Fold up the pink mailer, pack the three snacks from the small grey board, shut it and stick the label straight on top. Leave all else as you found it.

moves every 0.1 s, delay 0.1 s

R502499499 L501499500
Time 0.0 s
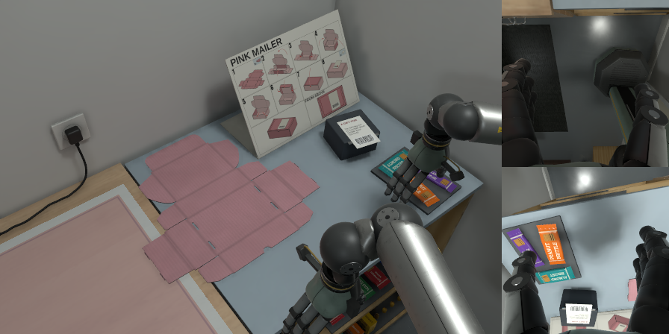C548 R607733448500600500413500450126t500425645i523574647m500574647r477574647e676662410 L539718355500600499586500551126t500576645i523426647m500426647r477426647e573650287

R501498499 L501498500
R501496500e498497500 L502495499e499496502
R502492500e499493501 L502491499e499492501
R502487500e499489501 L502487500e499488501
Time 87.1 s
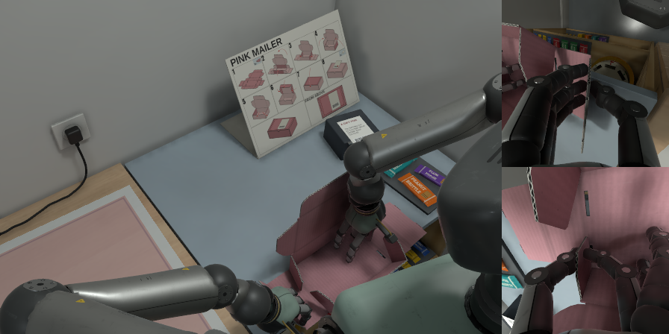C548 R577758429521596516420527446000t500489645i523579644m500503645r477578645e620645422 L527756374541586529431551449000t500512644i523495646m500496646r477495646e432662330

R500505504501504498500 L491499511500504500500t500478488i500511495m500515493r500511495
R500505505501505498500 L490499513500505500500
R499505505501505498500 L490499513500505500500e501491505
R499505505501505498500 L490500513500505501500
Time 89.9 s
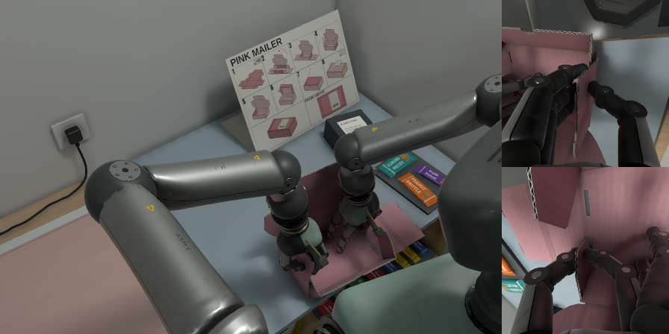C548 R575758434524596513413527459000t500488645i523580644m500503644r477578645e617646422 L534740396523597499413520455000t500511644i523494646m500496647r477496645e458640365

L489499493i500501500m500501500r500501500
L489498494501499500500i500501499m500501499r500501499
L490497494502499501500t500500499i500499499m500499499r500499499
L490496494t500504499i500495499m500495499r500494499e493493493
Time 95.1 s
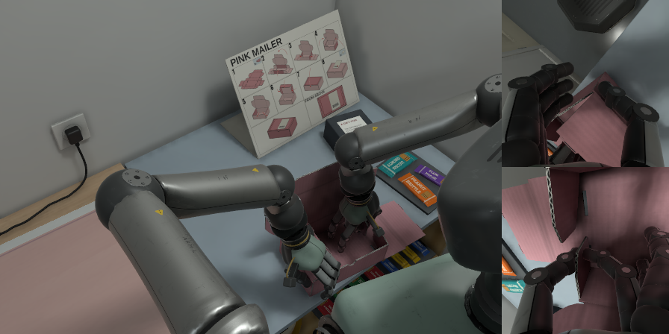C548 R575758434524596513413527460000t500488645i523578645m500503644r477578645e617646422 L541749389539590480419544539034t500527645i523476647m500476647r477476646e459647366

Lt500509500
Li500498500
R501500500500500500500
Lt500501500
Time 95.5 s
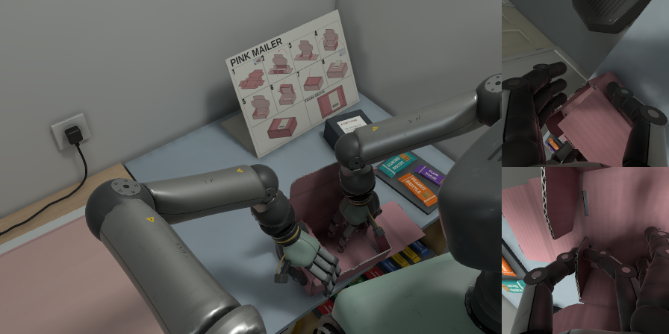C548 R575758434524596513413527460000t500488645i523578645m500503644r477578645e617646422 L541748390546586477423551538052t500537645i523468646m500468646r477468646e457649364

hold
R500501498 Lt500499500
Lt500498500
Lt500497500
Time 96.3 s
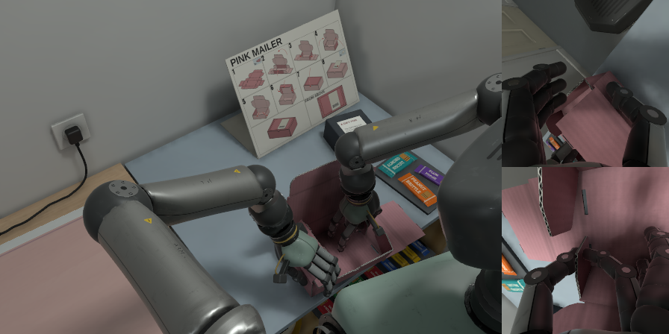C548 R575758434524596513413527460000t500488645i523577645m500503644r477578645e617646422 L540748390549583476425555537051t500536645i523468646m500468646r477468646e455650363

R501508497 L494497502492491479500t500496499
L497498502495484485500t500496500
L499499501498477494500
L501499502500472499500
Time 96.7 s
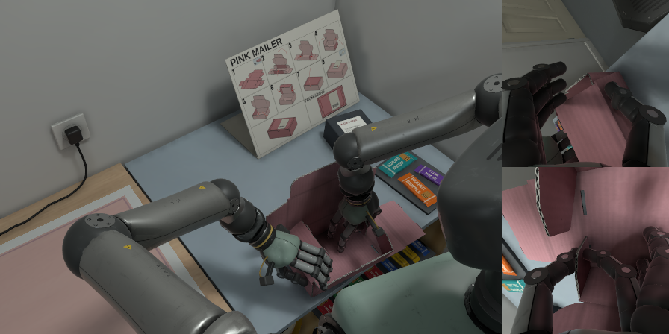C548 R575758434524596513413527460000t500488645i523577645m500503644r477578645e617646422 L539746391572565477438576520049t500534644i523468646m500468646r477466647e447659353

L500499503501471500500r500503500e477513461
L500499503501471500500r500504500
L500498504500472501500
L503499506495480508500t500499500
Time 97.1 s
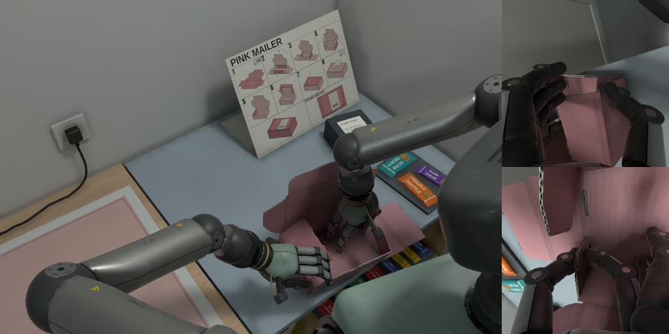C548 R575758434524596513412527461000t500488645i523579644m500503644r477578645e617646422 L539746391576565507436576494047t500533645i523468646m500468646r477466647e437666337

L507500507489490517500t500499500r500503499
L509501510485496522500
L508502510485497522500e535477557
L505502508490498515500t500498500
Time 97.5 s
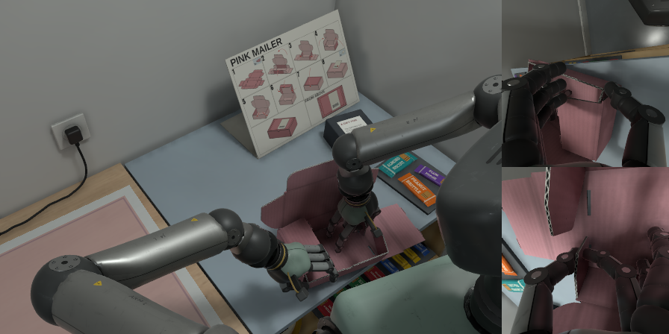C548 R575758434524596513412528461000t500488645i523581643m500503644r477578645e617646422 L541747392559580510424559473049t500534645i523468646m500468646r477469646e441663345

Lr500499501
L500500504500499502500r500497501
hold
L500500504500499501500t500496499r500496501
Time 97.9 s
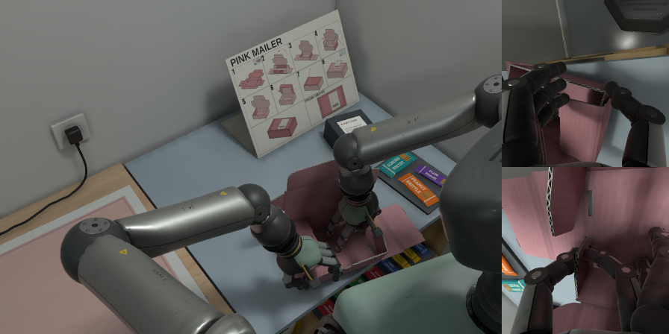C548 R575758434524596513412527461000t500488645i523581643m500503644r477578645e617646422 L542747392548588503417546468050t500535645i523468646m500468646r477472646e447659354

Lt500498499i500498500m500499500r500494501
R503508496 L499500503t500499500m500498500r500492502
R502509496 L498500502t500499500m500499500
R502510496 L498501501t500502500i500497500m500497500r500489502
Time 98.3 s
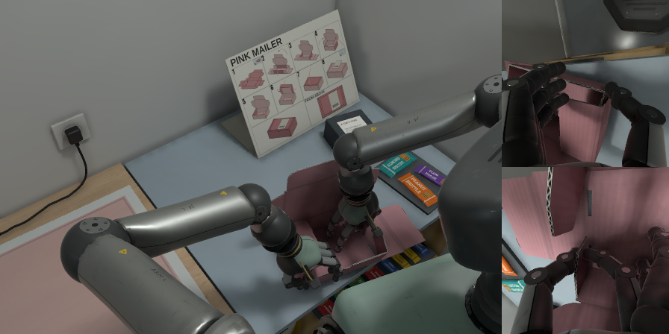C548 R575759434524596513412527461000t500488645i523581643m500503644r477578645e617646422 L541747392547588503417546467050t500534645i523467646m500467646r477471646e447659354

L497501501t500501500i500499500m500499500r500491501
R503511496 L497501500t500505500i500496500m500496500r500488500
L497502500r500489500
L496502503500502501500t500504500r500490500
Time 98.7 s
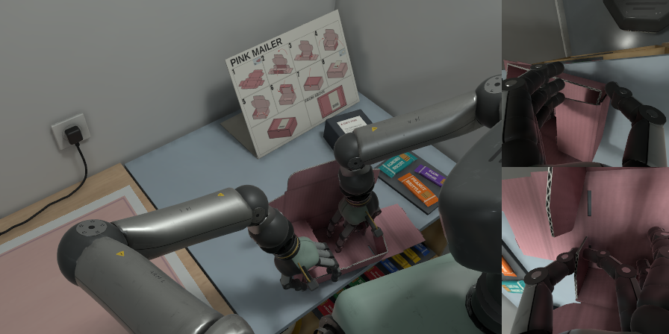C548 R575759434523596513412527461000t500488645i523581643m500503644r477578645e617646422 L540747392548588504417546467053t500536645i523465646m500465646r477464647e446659353

L496501508500504501500
L496500512500504501500r500495500
L495500515500503501500r500496500
L495500516500503501500
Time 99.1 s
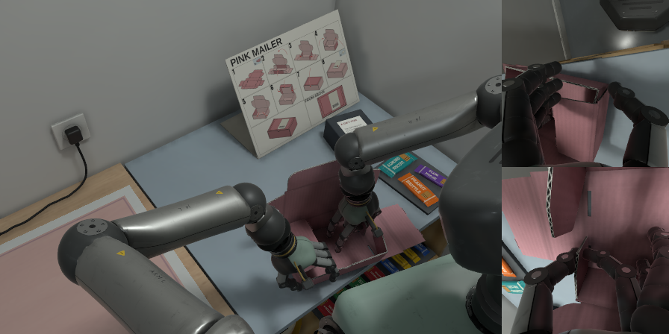C548 R575759434523596513411526462000t500488645i523581643m500503644r477578645e617647422 L539748393547588501416546472059t500539645i523463646m500463646r477460647e447658354

R503510496 L495499516501503500500t500499500i500501500m500501500r500497500
L496498513501502501500r500500501
L498498511500501501500
Lt500499500r500500501
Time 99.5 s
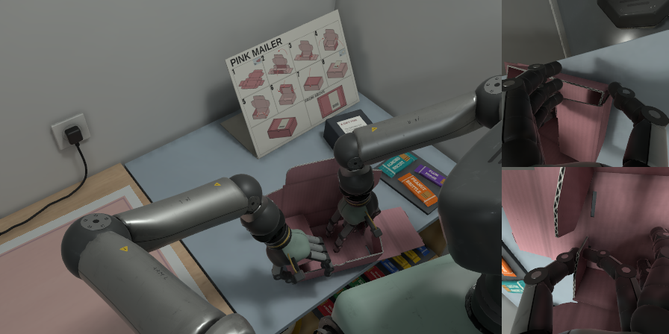C548 R574759434523596513411527462000t500488645i523583642m500503644r477578645e617647422 L537748397548588498414546477058t500539645i523463646m500463646r477463646e448657355

L500499506t500493499i500504500m500504500r500502500
L501498505t500484497i500508499m500508499r500505499
L501498505t500475494i500513498m500513498r500511498
Lt500476493i500511498m500511498r500511498
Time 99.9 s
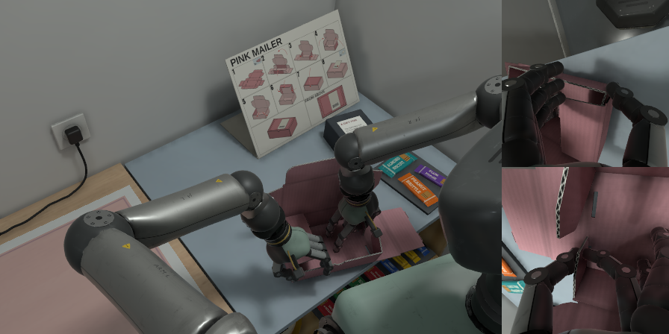C548 R574759434523596513411526462000t500488645i523584642m500503644r477579645e617647422 L537748397547588497414546478051t500535644i523466646m500467646r477466646e449657356

Lt500484496i500509499m500509499r500509499
L500499504501499501500t500500501i500501501m500501501r500502500
L499499504t500508504i500497501m500497501r500497501
Ri500495503 Lt500510504i500495501m500495501r500495501
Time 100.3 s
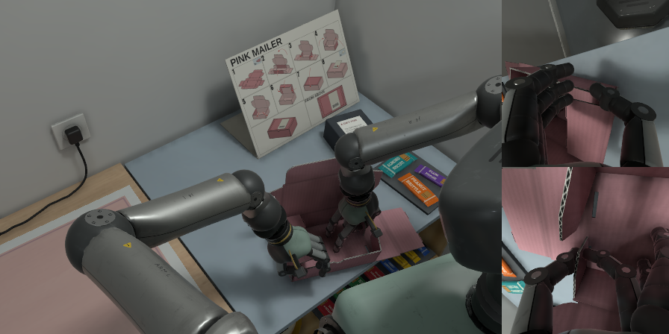C548 R575759434523596513411526462000t500488645i523584642m500503644r477579644e617647422 L537747397547588497414546478020t500515640i523477645m500478645r477477645e449657357

L497500504t500509503i500497501r500496501
L496501504t500508502m500498501
Ri500493503 L496501503t500509502i500498501m500497501r500496501
L496501502t500507502i500499501m500499501r500498501
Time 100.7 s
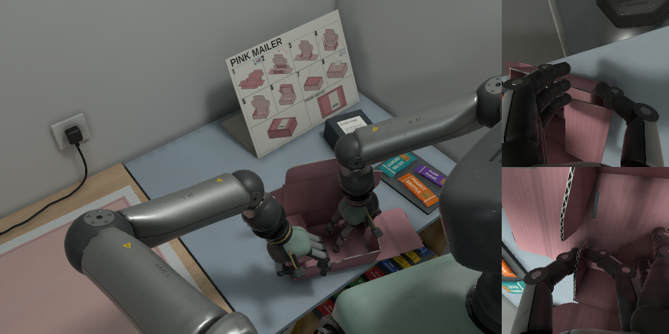C548 R575759434523596513411526462000t500488645i523585642m500503644r477579644e617647422 L537748398547588497414546478033t500523643i523473646m500473646r477474646e449657356

L495501502t500510501i500496500m500496500r500495500
Ri500494503 L496501502t500505501i500499500m500499500r500497500
L496501502t500505500i500496500m500496500r500494500
L496501502t500501500i500498500m500499500
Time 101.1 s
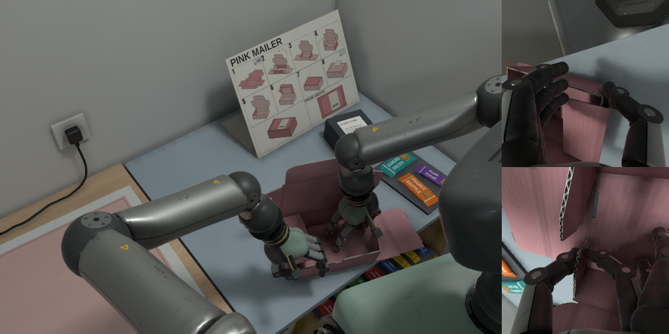C548 R575759434523596514411526462000t500488645i523584641m500503644r477579644e617647422 L535748397547588497414546478044t500532645i523470647m500470646r477470646e448657355

L496502502t500504500i500495500m500495500r500493500
L496501502t500501500i500498500m500498500r500496500
L495501502t500504500i500496500m500495500r500493500
L496501502t500502500i500498500m500498500r500496500
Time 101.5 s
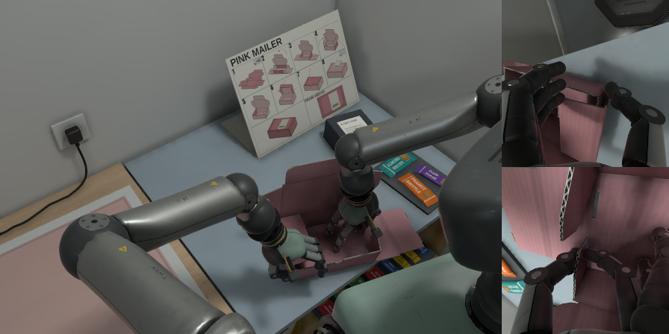C548 R575759434523596514411526462000t500488645i523585641m500503644r477579644e617647422 L534749397547588497414546478050t500535645i523467647m500467646r477465646e447657354

L496501502t500505500i500495500m500496500r500494500
L496501502500500500500t500507500i500493500m500493500r500491500
L495501505500508500500t500508500i500493500m500493500r500490500
L494500509500517501500i500495500
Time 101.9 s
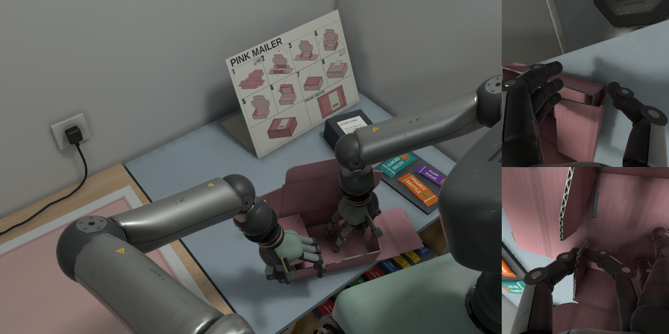C548 R575759434523596514411526462000t500488645i523585641m500503644r477579644e617647422 L533749397548588497414546478059t500539645i523462647m500463647r477459646e446657354

L495499511501521501500m500497500r500494500e519486523
L496499511500523501500r500497500
L498500509500524501500
L499499508500524500500r500501500
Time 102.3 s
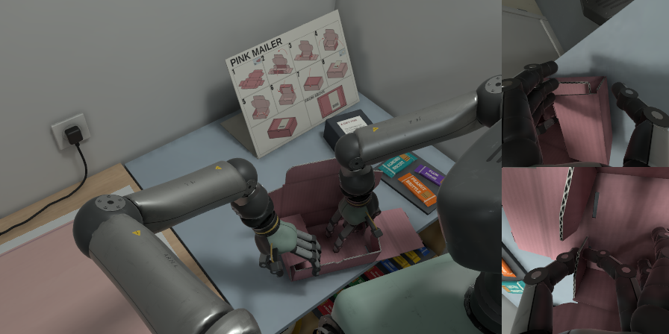C548 R575759434523596513411526462000t500488645i523584641m500503644r477579644e618647422 L530749400544588484411546505069t500544645i523458647m500458647r477451646e453652362

L500499505501521499500r500503500
L501498501501518496500t500499500r500499500
L503497496502514493500t500496500i500502500m500502500r500502500
L505496492502511489500t500492500i500504500m500504500r500503501
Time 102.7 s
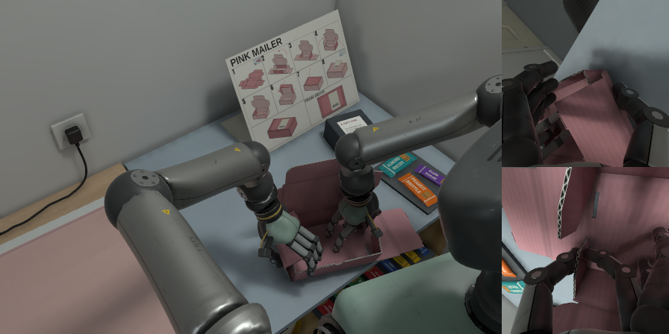C548 R575759434523596514411526462000t500488645i523585641m500503644r477579644e618647422 L530749403540587471419548533070t500545645i523458647m500457647r477453646e463649369

L504493493498507484500t500487499i500506500m500507500r500506501
L501490497494502480500t500484498i500507499m500507499r500507500
L498491501491498479500t500501500i500498500m500498500r500504500
L497492503490495479500t500504500m500496500
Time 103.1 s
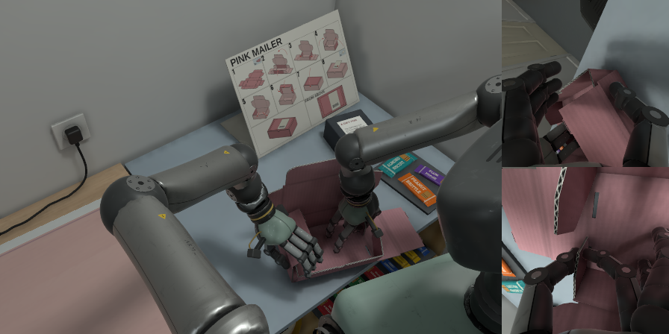C548 R575759434523596514412526461000t500488645i523584641m500503644r477579644e618647422 L531746400555576464435565539058t500539645i523463646m500463646r477457647e460651367

L497494504491491481500t500506500
L497497503493486485500
L498499502496479491500
L500500502499474496500t500499500i500501500r500501500e462528451
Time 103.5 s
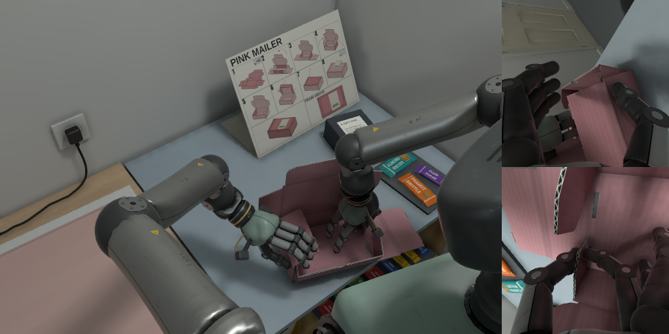C548 R575759434523596514412526461000t500488645i523584642m500503644r477579644e618647422 L530743402577553465452585522067t500544645i523459647m500460646r477459647e456661362

L500500502501471499500t500497500m500502500
L500500502501471500500t500493500i500503500m500504500r500503500
L500500502500477502500t500486499i500507499m500507500r500507499
L501500502499486506500t500483498i500509499m500509499r500509499
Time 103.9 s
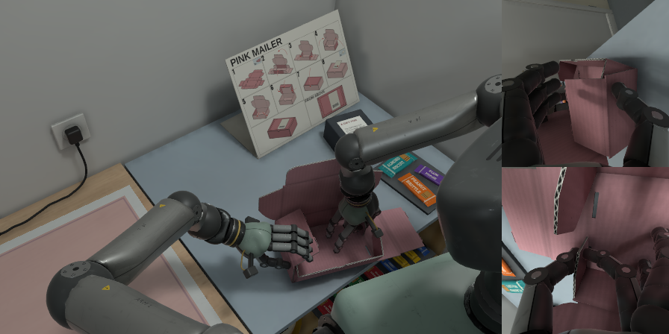C548 R575759434523596514412526461000t500488645i523584642m500503644r477579644e618646422 L530743403586551498449586501064t500543645i523460647m500461646r477460647e441672340

L503502502498493509500t500483497i500509499m500509499r500509499
L504502502497498511500t500493499i500503500m500503500r500503500
L505502502497501512500t500502501i500499501m500498501r500499501
L506502501496502513500i500498501m500498501r500499501
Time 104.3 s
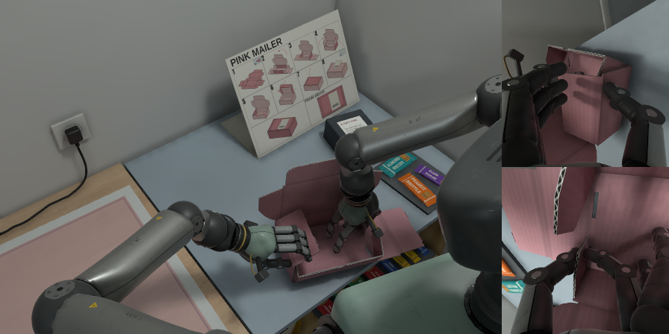C548 R575759434523596514412526461000t500488645i523584642m500503644r477579644e618646422 L530745404578562508439579491043t500531644i523469646m500470646r477469646e438672336

L506503501494502516500t500504502e513484529
L507504501493503519500
L507504501492504520500t500502501
L506504500492504519500
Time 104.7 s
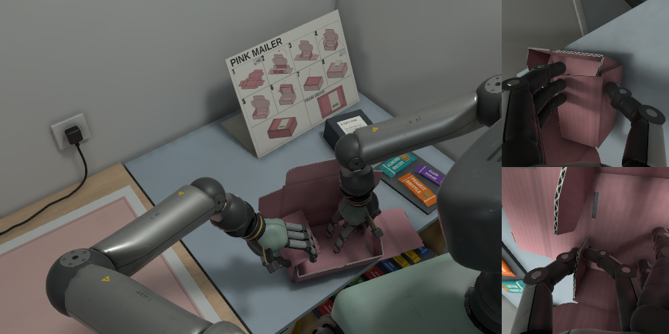C548 R575759434523596514412526461000t500488645i523584642m500503644r477579644e618646422 L531746405562578501423562487049t500535645i523468647m500468647r477468647e443665347

L504503499495503513500
Lt500499500r500499500
hold
Lr500498501
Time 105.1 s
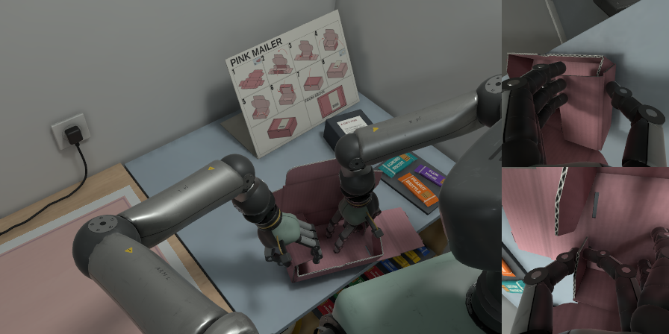C548 R575759434523596514412526461000t500488645i523584642m500503644r477579644e617646422 L532746405548588495413547487050t500536646i523468647m500468647r477470646e450661357

Lt500498499r500498501
L501503498498500502500t500501499i500498500m500498500r500496501
L500503497498497501500r500494502
L499502497498494501500
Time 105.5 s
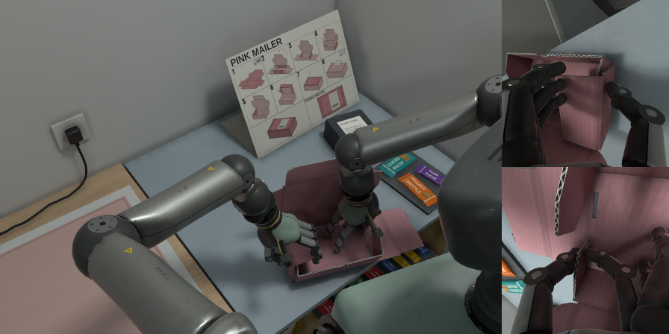C548 R575759434523596514412526461000t500488645i523584642m500503644r477579644e618646422 L532747405547588495412546486050t500535645i523467647m500468647r477468646e451661357

L498502498497493501500t500503500i500496500m500496500r500492502
L498502499497492500500t500501500i500498500m500498500
L497502499498492500500t500504500i500495500m500495500r500493500
L497502497498491500500t500502500i500498500m500498500r500497500
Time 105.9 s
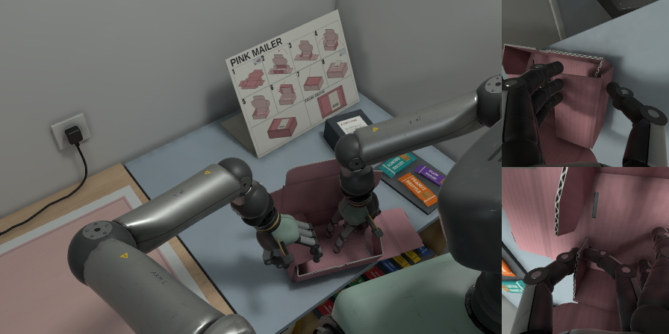C548 R575759434523596514412526461000t500488645i523584642m500503644r477579644e618646422 L532747405548588498415546475055t500537645i523464647m500465647r477461647e449662354

L499501495498485500500t500505500i500496500m500496500r500496499
L501501492499478501500t500503500i500498500m500498500r500499500
L502501490499474501500t500503500i500497500m500497500e488508482
L503501490500473500500t500502500r500502500e490507484
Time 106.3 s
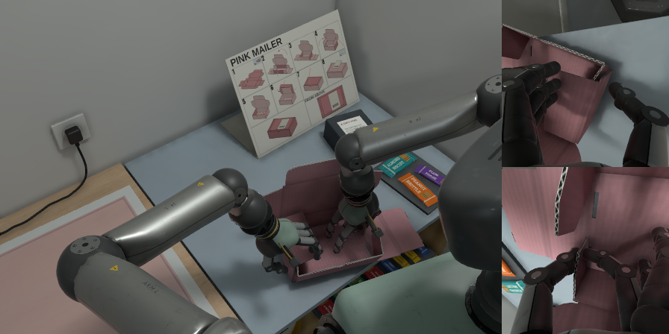C548 R575759434523596513412526461000t500488645i523584642m500503644r477579644e618646422 L531747403547588507423546456062t500540645i523461647m500461647r477454647e445665349

L505501491500473500500r500504500
L507500493500473500500
L509500495500473500500r500503500
L510500497500475499500
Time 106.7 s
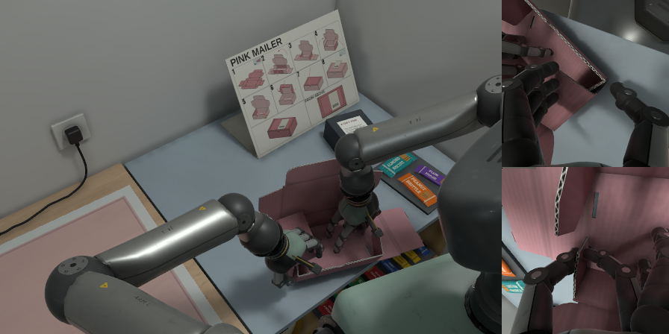C548 R575759434523596514412526461000t500488645i523584642m500503644r477579644e618647422 L533747400540588526447545428065t500542645i523459647m500459646r477457647e442669343

L508501502500481499500
L505502507500488500500
L502502510500493501500
L499502511499496502500
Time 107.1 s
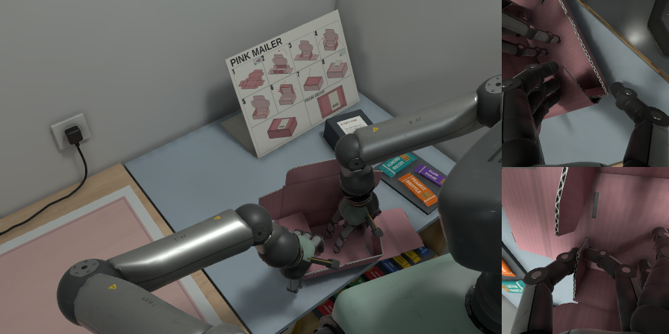C548 R575759434523596514412526461000t500488645i523584642m500503644r477579644e618647422 L536747401532587536470546416065t500542645i523460646m500459646r477459647e445673345

L498501511499498503500
L499500509499499504500
L500501505496498505500
L501503504493497507500e519491525
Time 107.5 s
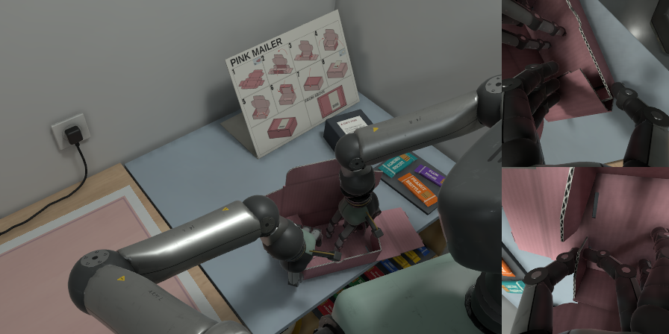C548 R575759434522597513412526461000t500488645i523584642m500503644r477579644e618647422 L535748405527589537472544414066t500543645i523459647m500459646r477459647e448672350

L502503503492497508500e522490527
L502503502492497508500
L501503501492497508500r500501500e524487525
L500503501492498507500t500499500e522479524
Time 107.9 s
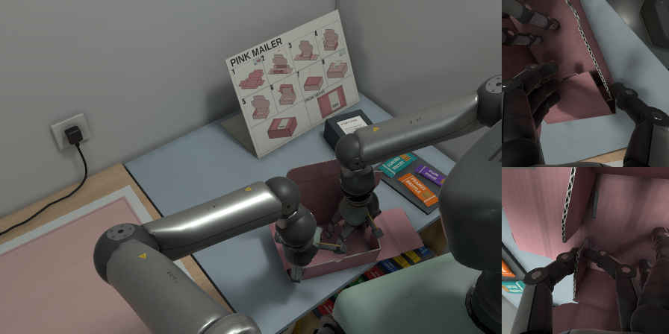C548 R575759434522597513412526461000t500488645i523584642m500503644r477579644e618646422 L535749406516595528472531409066t500543645i523459647m500459646r477459647e457669360

L497503496494504504500r500501500e511479514
L493503490496512501500e495483501
L490503491497518500500r500503500e489488495
L490503495497523500500t500499500i500501500m500501500r500504500
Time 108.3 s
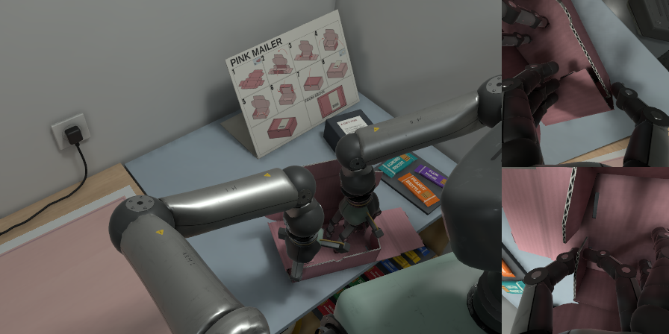C548 R575759434522597513412526461000t500488645i523585641m500503644r477579644e618647422 L534749405510597520465523409066t500543645i523459647m500459646r477455646e461660366

L492503499498526501500m500502500r500505500
L495503503498527502500t500498500i500502500m500504500r500506500
L497503506499527503500t500499500
L498502508499526503500t500499500i500503500m500505500r500506501
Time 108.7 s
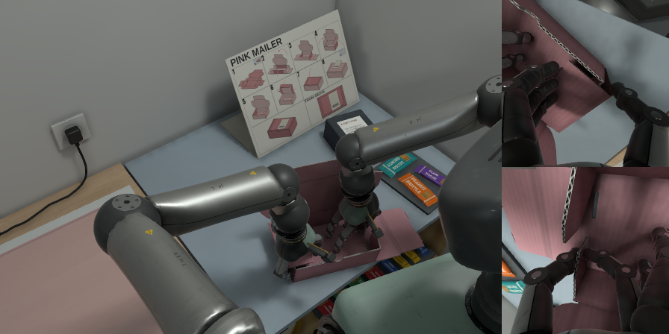C548 R575759434522597513412526461000t500488645i523584642m500503644r477579644e618647422 L531749405515598514434520427068t500544645i523460647m500458646r477457646e458657364

L499502508500524503500t500495500m500502500r500502501
L500501507502521504500t500485498i500508499m500507499r500507500e507490507
L500501504506516505500t500475495i500513498m500512499r500512499e505492505
L500500502509512505500t500475494i500515498m500514498r500514498
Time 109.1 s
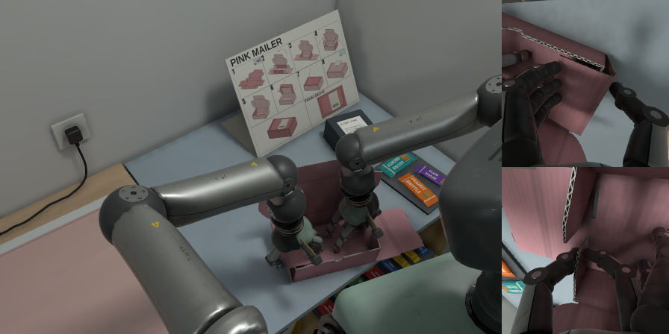C548 R575759434522597513412526461000t500488645i523584642m500503644r477579644e618646422 L530750408514598511412518455058t500538645i523463646m500463646r477462646e460654366

L501499502510510505500t500479494i500515498m500511498r500511498
L502498503510509505500t500487497i500511499m500507499r500507499
L502499502506506503500t500493499i500509499m500505500r500505500
Lt500497501i500505500m500502501r500502501
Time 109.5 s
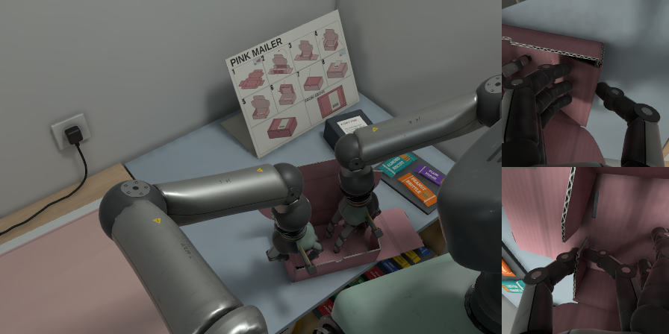C548 R575759434523596514412526461000t500488645i523584642m500503644r477579644e618646422 L530750409510597522405516472027t500521642i523475645m500477644r477476644e460652367

L502499502t500500501i500501501m500499501r500499501
Lt500501501i500499501m500498501r500497501
Lt500502501i500498501m500497501
Lt500502501r500497501
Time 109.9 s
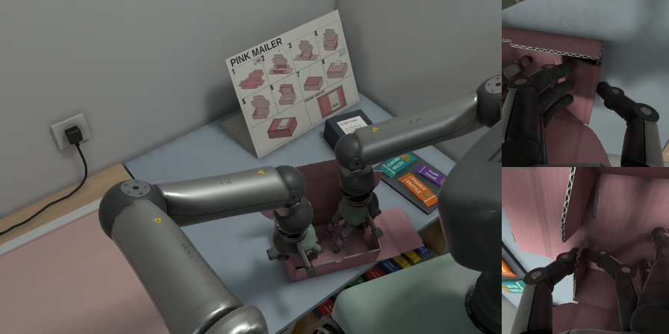C548 R575759434523596514412526461000t500488645i523584642m500503644r477579644e618647422 L530750409510597524405516474028t500523643i523477646m500478645r477477645e460652367

Lt500502501m500498501
Lm500498501
L501501500501500501500t500501500m500499500
L501504500502500506500t500500499
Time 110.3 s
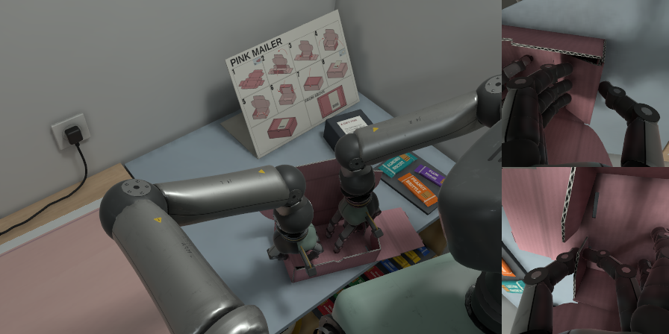C548 R575759434523596514412526461000t500488645i523584642m500503644r477579644e618646422 L530750410510597524405516474033t500526644i523476646m500475646r477474646e460652367

L500507500502499510500t500501500i500499500m500501500r500501500
L500510500500499512500t500498500i500501500
L500512500498500514500t500495500i500503500m500502500r500502500
L499514499497500515500e542495521
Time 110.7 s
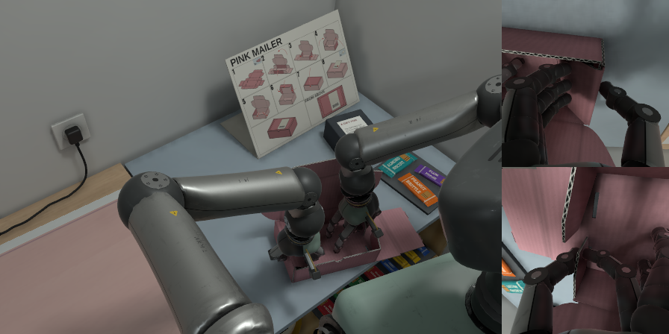C548 R575759434523596514412526461000t500488645i523584642m500503644r477579644e617647422 L530752410498597525404505474033t500526644i523475646m500475646r477475646e468652372

L499513499497500513500e541492518
L498508499498500508500t500497500i500504500m500503500r500502500e525495510
Lt500497500r500503500
L497500499500500499500t500496499i500504500m500503500
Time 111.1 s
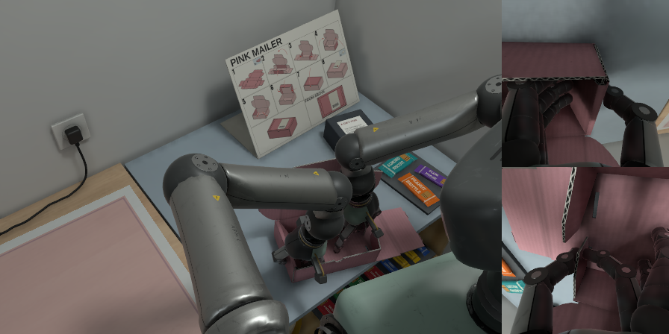C548 R575759434523596514412526461000t500488645i523585641m500503644r477580644e617646422 L529757410481596522404487474028t500522644i523477646m500477646r477476646e483650378

Lt500496499m500503500r500503500
L498500499501500498500t500496499i500505499m500503499
L498500498t500496499m500503499r500503499
L498499499501500498500t500495499i500506499m500503499r500503499
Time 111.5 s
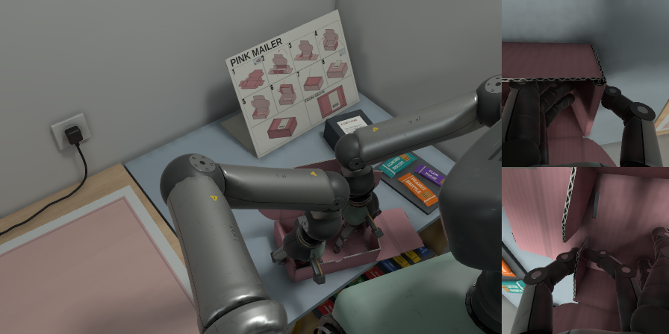C548 R575759434523596513412526461000t500488645i523585641m500503644r477579644e617646422 L529757410483596522404489474022t500519644i523478647m500480646r477480646e481650378

L498499499t500495499i500507499m500504500
L499500499501500498500t500495498m500504499r500503499
L499500499501500498500t500494498i500509498m500506499r500503500
L498499499500500498500t500493498r500503500
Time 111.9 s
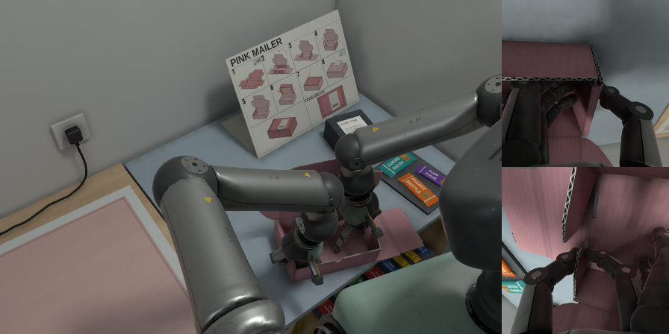C548 R575759434523596513412526461000t500488645i523585641m500503644r477579644e617646422 L528757410485596523404492474018t500517644i523479647m500481646r477483645e478650377

L498500499500501498500t500492497i500510497m500506498
L498500499501501498500t500492497i500511497m500507498r500504499
L498499499501500497500t500491497m500508498
L497499499501500494500t500490497i500512497r500505499
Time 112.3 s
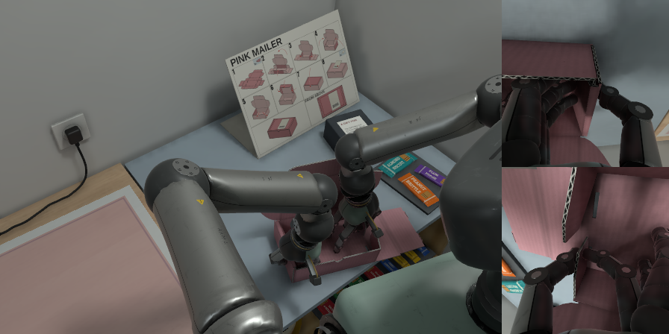C548 R575759434523596514412526461000t500488645i523585641m500503644r477579644e617646422 L528757410489596524403495474017t500516643i523479647m500482646r477484646e475650375

L496499499502500490500t500489496i500512496m500509497
L496498498503500488500t500489496i500513496m500510497r500506498
L496498499504500488500t500488495m500511496r500508497
L497498499504500488500t500488495i500513495m500512496r500510496
